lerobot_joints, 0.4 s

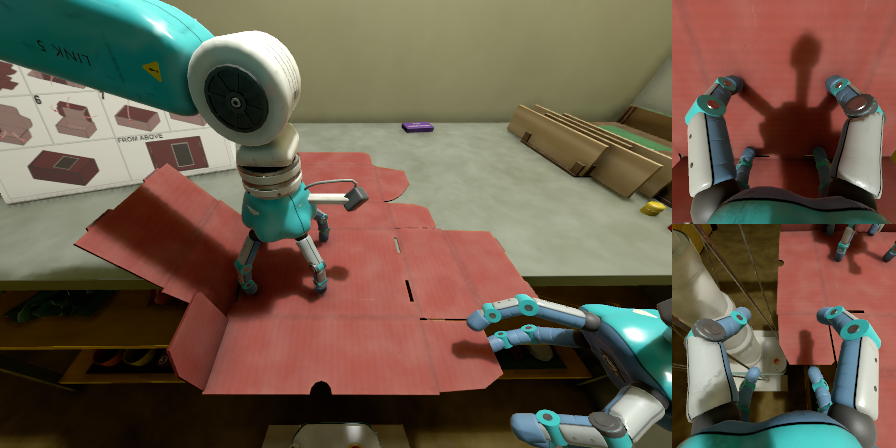R joints 7 68 -54 128 -87 31 -111, 215 -163 19, 0 82 -57, 71 -40 -58, 92, tips 0 -53 123, 53 0 123, 0 52 123, -53 0 123. L joints 74 29 -91 103 -108 72 -43, 360 64 14, 1 0 -100, -71 -71 0, 112, tips 0 63 123, 62 0 124, 0 -63 123, -63 0 123. Torso joints 471. Base. Head 0 43. Camera 158 0 270, 73 0 -68, 0 -100 0
{"right_j1.pos": 6.9, "right_j2.pos": 67.7, "right_j3.pos": -54.1, "right_j4.pos": 127.8, "right_j5.pos": -87.1, "right_j6.pos": 30.6, "right_j7.pos": -111.1, "right_grip.pos": 73, "right_thumb_x.pos": 0.0, "right_thumb_y.pos": -52.9, "right_thumb_z.pos": 123.2, "right_index_x.pos": 52.6, "right_index_y.pos": 0.0, "right_index_z.pos": 123.1, "right_middle_x.pos": 0.0, "right_middle_y.pos": 52.4, "right_middle_z.pos": 123.1, "right_ring_x.pos": -52.7, "right_ring_y.pos": 0.0, "right_ring_z.pos": 123.1, "left_j1.pos": 73.9, "left_j2.pos": 28.8, "left_j3.pos": -91.1, "left_j4.pos": 103.0, "left_j5.pos": -108.2, "left_j6.pos": 72.2, "left_j7.pos": -43.0, "left_grip.pos": 89, "left_thumb_x.pos": 0.0, "left_thumb_y.pos": 62.7, "left_thumb_z.pos": 123.3, "left_index_x.pos": 62.4, "left_index_y.pos": 0.0, "left_index_z.pos": 123.5, "left_middle_x.pos": 0.0, "left_middle_y.pos": -63.0, "left_middle_z.pos": 123.4, "left_ring_x.pos": -63.4, "left_ring_y.pos": 0.0, "left_ring_z.pos": 123.0, "t1.pos": 470.9, "forward.pos": 0.0, "left.pos": 0.0, "turn_left.pos": 0.0, "pan.pos": -0.1, "tilt.pos": 42.9}

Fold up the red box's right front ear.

{"right_j1.pos": 11.6, "right_j2.pos": 65.6, "right_j3.pos": -53.2, "right_j4.pos": 137.2, "right_j5.pos": -103.3, "right_j6.pos": 34.4, "right_j7.pos": -87.4, "right_grip.pos": 73, "right_thumb_x.pos": 0.0, "right_thumb_y.pos": -53.3, "right_thumb_z.pos": 123.3, "right_index_x.pos": 52.6, "right_index_y.pos": 0.0, "right_index_z.pos": 123.2, "right_middle_x.pos": 0.0, "right_middle_y.pos": 52.7, "right_middle_z.pos": 123.1, "right_ring_x.pos": -53.1, "right_ring_y.pos": 0.0, "right_ring_z.pos": 123.1, "left_j1.pos": 73.2, "left_j2.pos": 28.6, "left_j3.pos": -91.6, "left_j4.pos": 102.2, "left_j5.pos": -108.6, "left_j6.pos": 71.6, "left_j7.pos": -43.4, "left_grip.pos": 89, "left_thumb_x.pos": 0.0, "left_thumb_y.pos": 62.7, "left_thumb_z.pos": 123.4, "left_index_x.pos": 65.6, "left_index_y.pos": 0.0, "left_index_z.pos": 122.5, "left_middle_x.pos": 0.0, "left_middle_y.pos": -62.9, "left_middle_z.pos": 122.5, "left_ring_x.pos": -59.6, "left_ring_y.pos": 0.0, "left_ring_z.pos": 124.1, "t1.pos": 470.6, "forward.pos": 0.1, "left.pos": 0.0, "turn_left.pos": 0.0, "pan.pos": -0.1, "tilt.pos": 42.9}
